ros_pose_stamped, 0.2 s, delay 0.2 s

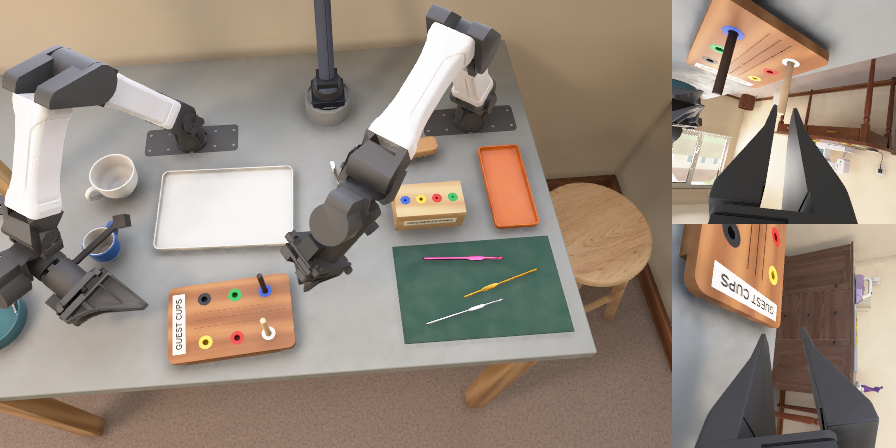R 453 -349 72, 60 73 -33, 25 22 94, 28. L 456 -60 109, 35 -64 -68, 85 52 -5, 13. Camera 800 -14 950, -47 1 -88, 7 100 -3
right_pose: {position: {x: 0.4533, y: -0.3489, z: 0.0720}, orientation: {x: 0.295, y: 0.761, z: 0.549, w: 0.182}}
right_gripper: {position: 0.0275}
left_pose: {position: {x: 0.4558, y: -0.0602, z: 0.1092}, orientation: {x: 0.441, y: 0.805, z: -0.213, w: 0.336}}
left_gripper: {position: 0.0125}

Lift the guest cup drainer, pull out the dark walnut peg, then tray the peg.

right_pose: {position: {x: 0.4529, y: -0.3479, z: 0.0683}, orientation: {x: 0.300, y: 0.756, z: 0.553, w: 0.180}}
left_pose: {position: {x: 0.4591, y: -0.0707, z: 0.0770}, orientation: {x: 0.490, y: 0.787, z: -0.195, w: 0.321}}
left_gripper: {position: 0.0089}
